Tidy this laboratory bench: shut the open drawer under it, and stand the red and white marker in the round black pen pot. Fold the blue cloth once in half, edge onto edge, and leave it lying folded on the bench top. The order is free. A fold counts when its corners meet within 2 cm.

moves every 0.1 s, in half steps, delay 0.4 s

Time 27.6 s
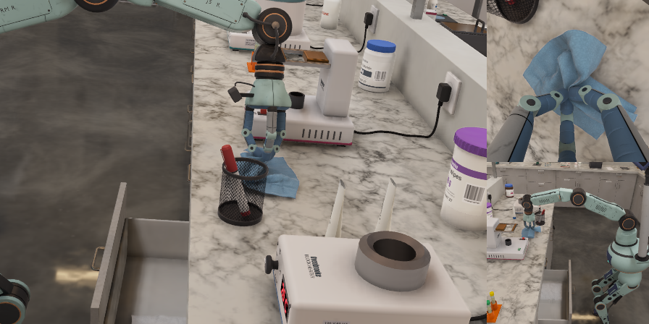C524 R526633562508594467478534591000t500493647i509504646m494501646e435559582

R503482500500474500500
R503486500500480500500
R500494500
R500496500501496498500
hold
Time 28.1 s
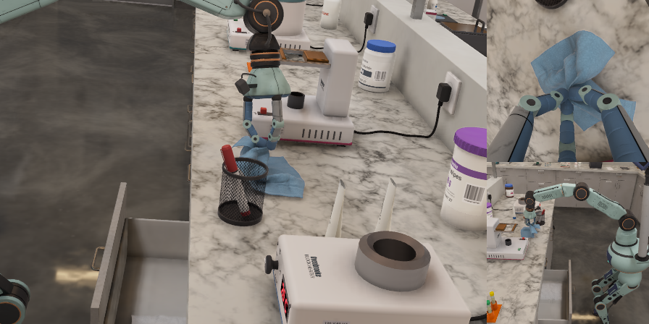C524 R527627562517594470453534581000t500493647i509504646m495502646e430550581

R500500500500500500500
hold
hold
hold
hold
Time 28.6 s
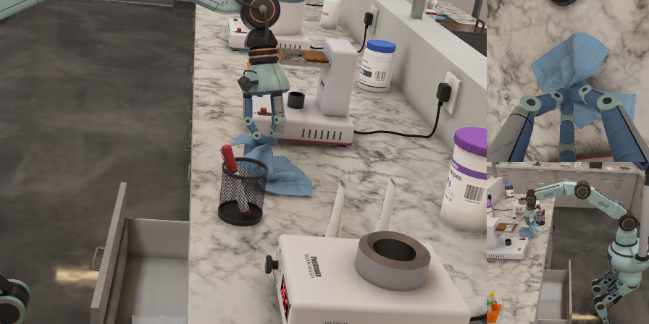C524 R527626562519594471449534579000t500493647i509504646m495502646e430549581

hold
hold
R488502498500508500500
R474504497500518500500
R463506498500526500500
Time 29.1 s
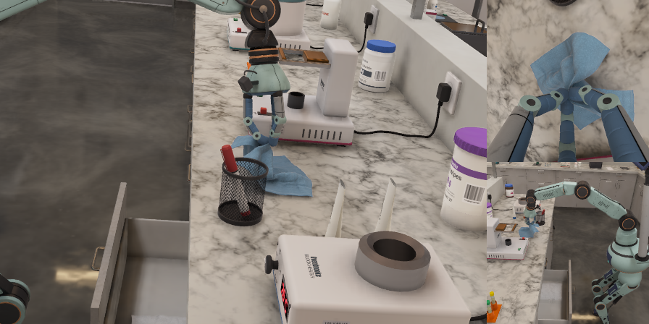C524 R527626562519594471449534579000t500493647i509504646m495502646e430549581

R456510497500530500500
R455518494500528500500
R458526494499524502500
R461532494500522503500
R464534496502518501500
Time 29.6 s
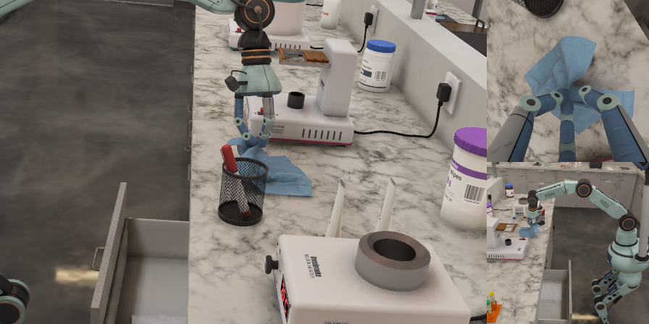C524 R519628562514594469464534587000t500493647i509504646m495502646e427544581

R474534497500512500500t500517490
R481536498500508500500
R488534498500506500500
R491524498
R496512499
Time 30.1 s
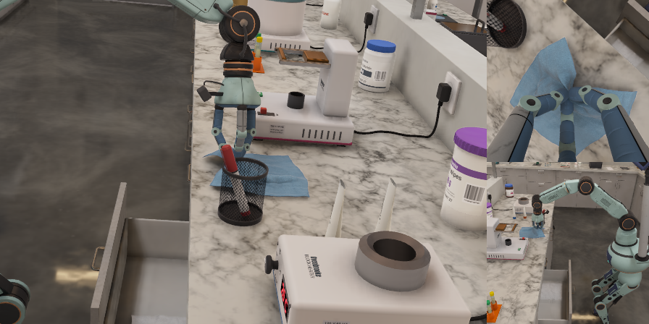C524 R510635560508594467479534592000t500493647i509504646m495502646e425542581

hold
hold
R500500500
Rt500509493i488494492m511495491
Rt500495498i501502498m497504498
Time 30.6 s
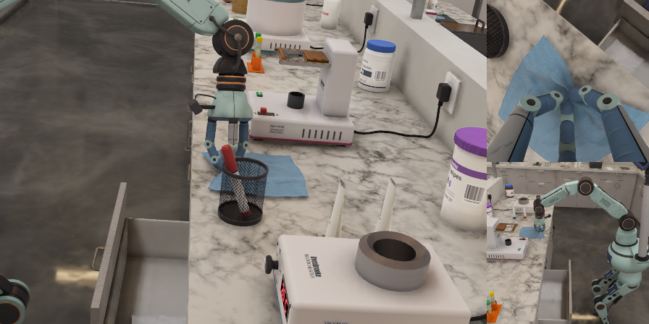C524 R507642560507594467482534592000t500493647i509504646m495502646e425542581

Rt500485499i510508500m486510500
Rt500483501i512509502m484511502
Rt500488501i511507502m487508502
Rt500496500i505503501m495503501
hold
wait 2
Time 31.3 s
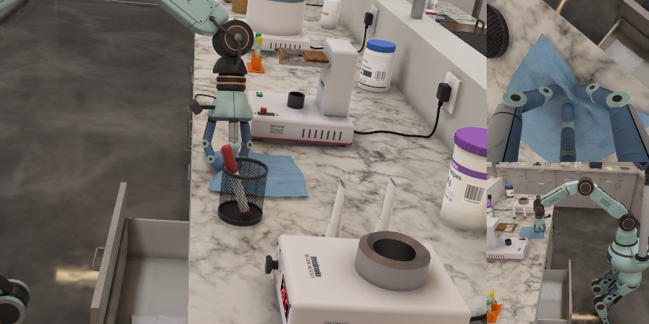C524 R507642560507594467482534592030t500476647i519512646m480511647e425542581

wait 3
R497490500
R494478501
R492470501500502500500
R488466498
R483464496500502500500
R478464495
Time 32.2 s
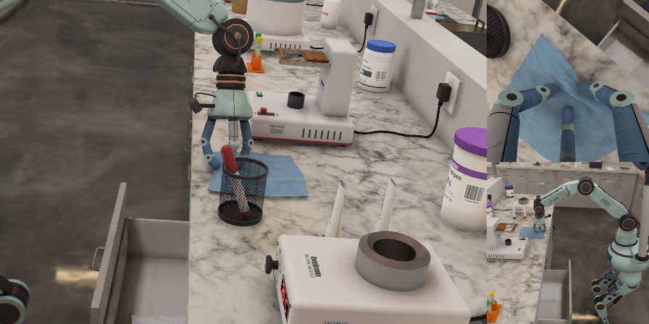C524 R507639560507594467482534592032t500476646i521512647m479512647e424541581

R480472496499502502500
R485480496
R494490498500502500500
hold
R500500500
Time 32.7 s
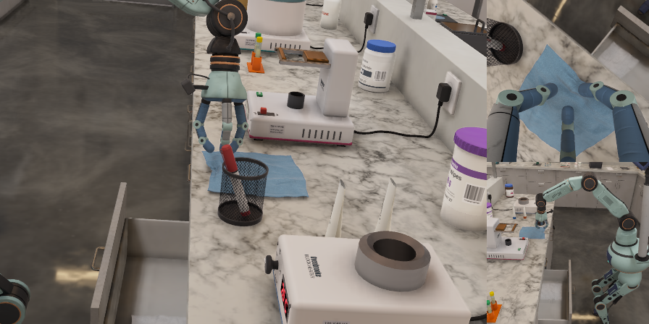C524 R502630559506594466484534593032t500476646i521512647m479512647e419534581

hold
R500502500i499499500m502499499
R506510499500502500500t500503499i495497498m506497498
R513524500500504500500t500499500i500499500m501500500
R516540500501506498500t500503499i496497498m504497498
R516550500t500500501i502501501m498501501
R511546499500502500500
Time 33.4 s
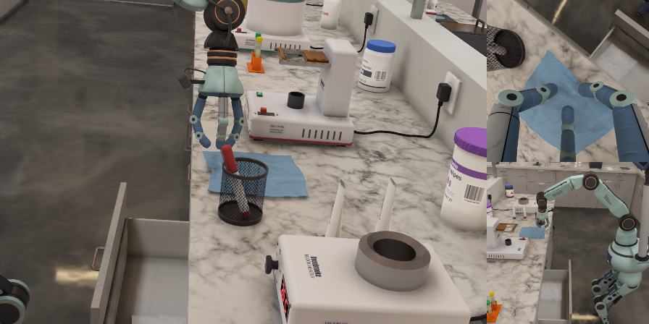C524 R501629559506594466485534593031t500476646i520512646m480511646e419534581

R506536499m497502501
R502526501
R499520502
R500510500
hold
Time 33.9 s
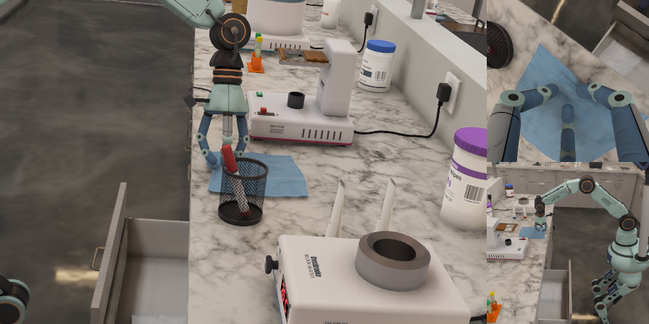C524 R505640559505594466488534593029t500477647i520511646m481511646e424541581

hold
R498506499t500506500i497500501m503499501
R497506500
R499508502t500506500i497500501m503499501
R499508502t500506500i496499501m504499501
R497506503t500505500m504500501
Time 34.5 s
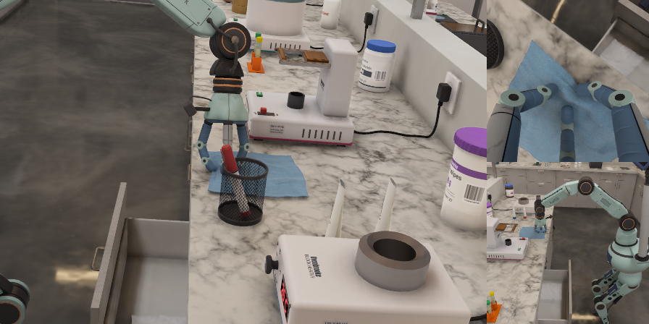C524 R505643559505594466488534593028t500477647i520510646m480510646e425542581

Rt500506500i496500501m504500501
R499508502t500506500i496500501m505500501
R497508503t500506500i496500501m505500501
Rt500506500i496500501m505500501
R497506503t500507499i496500500m505500500
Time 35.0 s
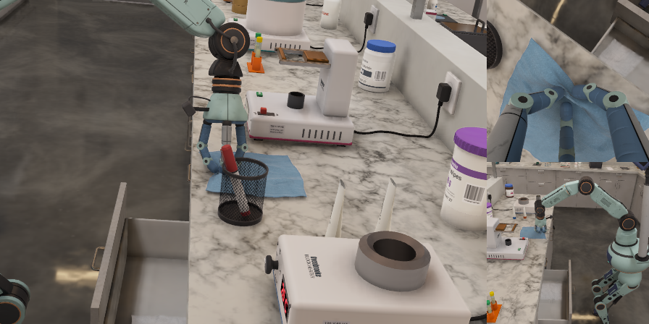C524 R504643560505594466488534593012t500487647i514506646m486506646e425541581

Rt500503498i499501500m505499500
R499508502m506498500
hold
Rm506498499
Rt500507497i494499498m506499497
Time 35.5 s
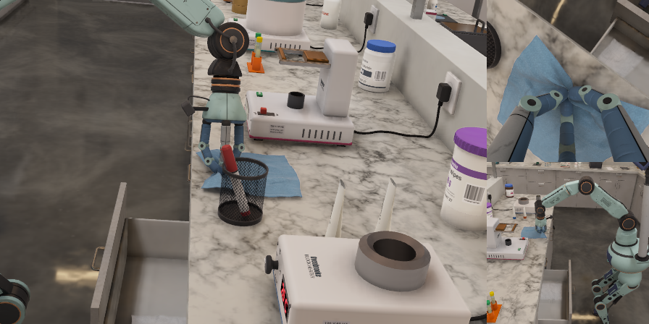C524 R504643560505594466488534593002t500492649i510504647m492503647e424541582

Rt500512494i487495493m513495491
R498506499t500518490i481491488m520491485
R504496501i480491488m521490485
R509482502
R513468503t500517490
R516462503
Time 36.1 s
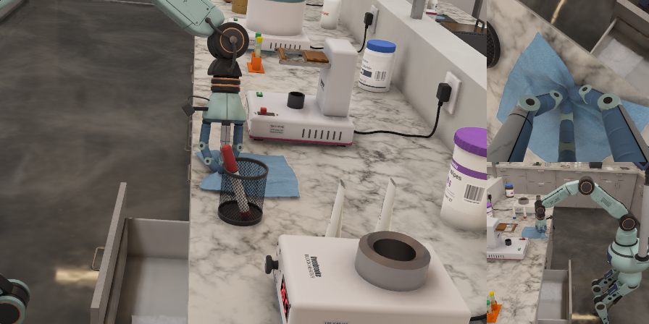C524 R504643560505594466488534593000t500492647i510504646m495501647e424541582

R523464504
R526466503
R527468505
R529470506
R526478503
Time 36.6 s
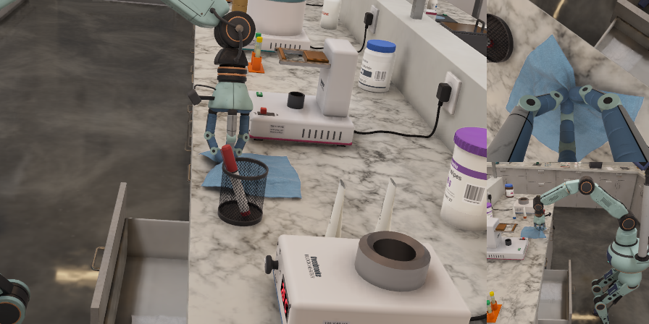C524 R508636561505594466488534593000t500493647i510504646m495502647e425541582

R522484502
R512490502
hold
hold
hold
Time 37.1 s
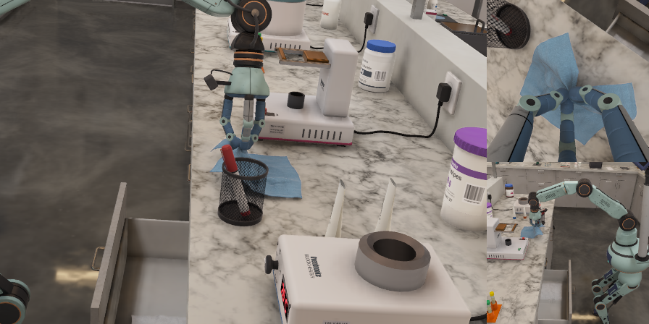C524 R515629562505594466488534593000t500493647i510504646m495502647e428546582

hold
hold
hold
hold
hold
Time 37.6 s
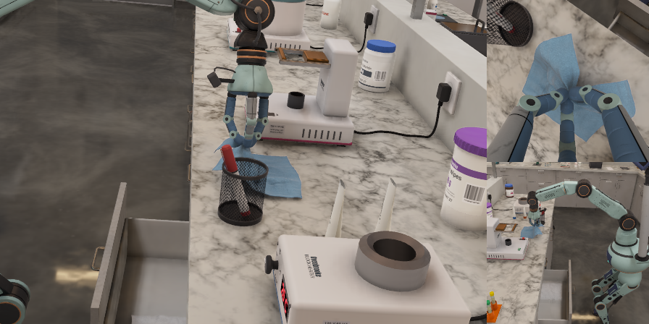C524 R515628562505594466488534593000t500493647i510504646m495502647e428546582

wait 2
R516500500
R533500501
R546502501
R546504501
R540508502
R532508503
R517504501
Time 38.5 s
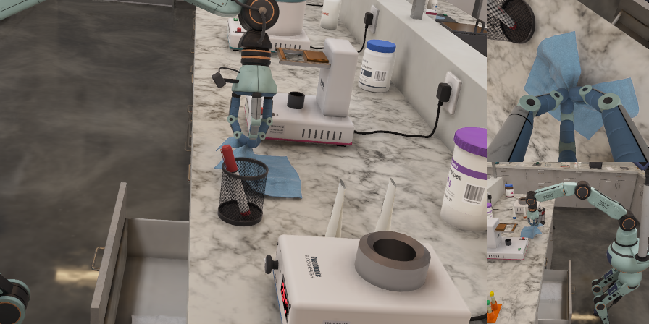C524 R520628562505594466488534593000t500493647i510504646m495502647e432554582

hold
hold
hold
hold
hold
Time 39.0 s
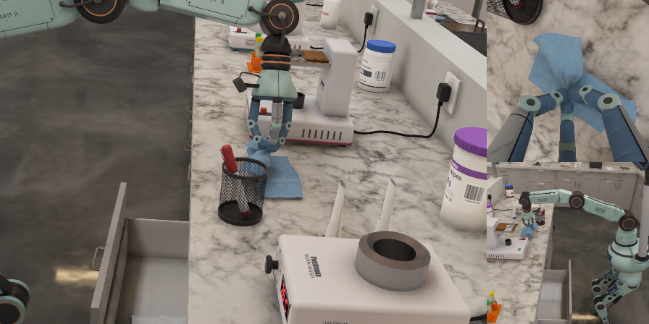C524 R528630562505594466488534593000t500493647i510504646m495502647e438566582

hold
hold
hold
hold
hold
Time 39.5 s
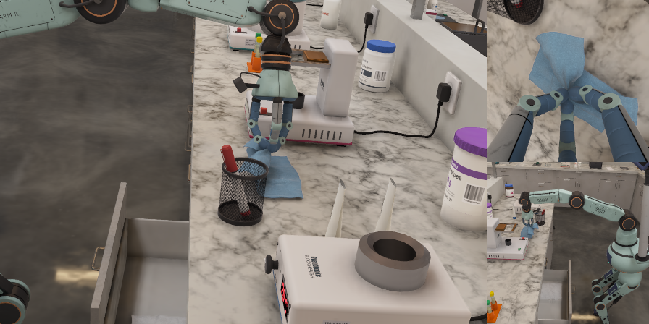C524 R528630562505594466488534593000t500493647i510504646m495502647e438566582

hold
R503502500500492500500
R506504499500482500500
R507506501500474500500
R508508499501470498500
R508514499501474498500
R507518501500484500500
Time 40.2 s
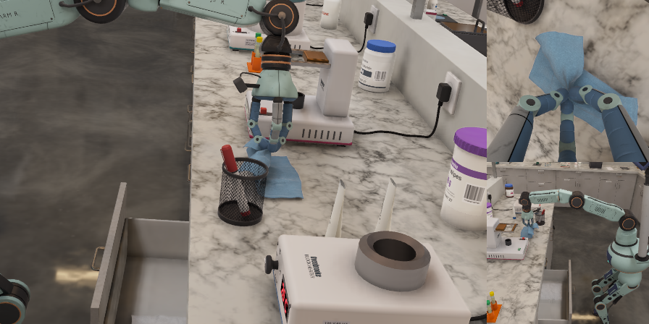C524 R528630562506594466485534593000t500493647i510504646m495502647e437565582

R503522500500500500500
R500522500500512500500
R496518499500518500500
R494512501500516500500
R497506500500510500500
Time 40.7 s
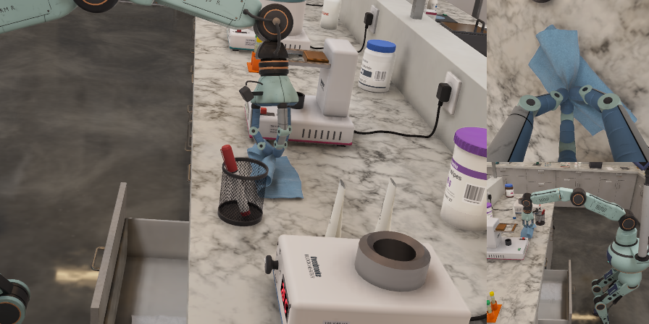C524 R530633562513594469466534588000t500493647i510504646m495502647e436562582

hold
hold
hold
Rt500514492i483492490m517492488
Rt500499497i496499496m502500495
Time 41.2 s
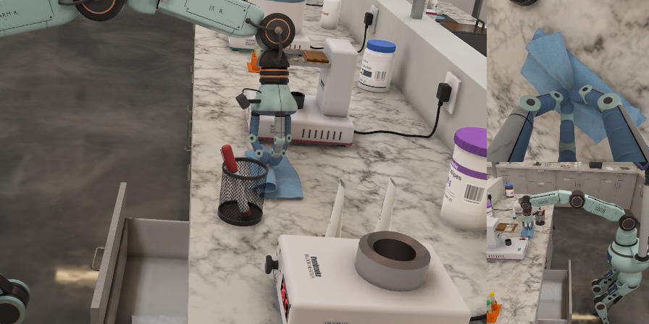C524 R529637562509594467477534591000t500493647i510504646m495502647e437565582

Rt500483499i511508500m485510499
Rt500479500i516511501m480513500
Rt500481501i517510502m480513502
Rt500491500i509505501m489507501
hold
Rm499500500
hold
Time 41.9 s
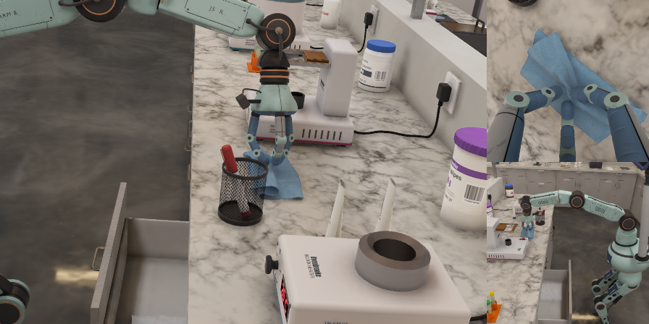C524 R529637562509594467477534591031t500475647i520512646m481511646e437565582

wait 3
R502492501
R504478501
R506462499501502498500
R506450499503504497500
R501456498508508494500
